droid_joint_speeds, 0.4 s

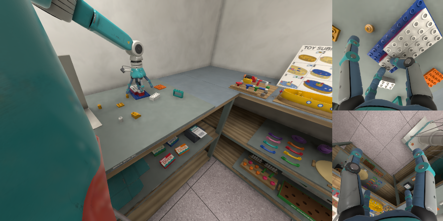R joints 77 75 -55 98 -81 103 132, 456 -360 351, 0 0 -100, 1 100 0, 126, tips 0 -73 123, 72 0 123, 0 72 123, -72 0 123. L joints 45 82 -77 65 -75 58 74, 393 649 58, 1 0 -100, 8 100 1, 19, tips 0 16 123, 78 0 121, 0 -16 122, -76 0 121. Torso joints 516. Base. Head 52 34. Camera 131 69 327, 51 65 -57, 78 -62 0

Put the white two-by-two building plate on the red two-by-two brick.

[0.01, -0.01, 0.00, -0.01, 0.00, 0.00, 0.00, 0.00, 0.000, 0.000, 0.000, 0.000, 0.000, 0.000, 0.000, 0.000, 0.000, 0.000, 0.000, 0.000, -0.03, -0.07, 0.00, -0.09, 0.01, -0.03, -0.04, 0.97, 0.000, -0.019, -0.009, 0.000, 0.000, 0.000, 0.000, 0.023, -0.014, 0.000, 0.000, 0.000, 0.000, 0.000, 0.000, 0.000, 0.00, 0.00]
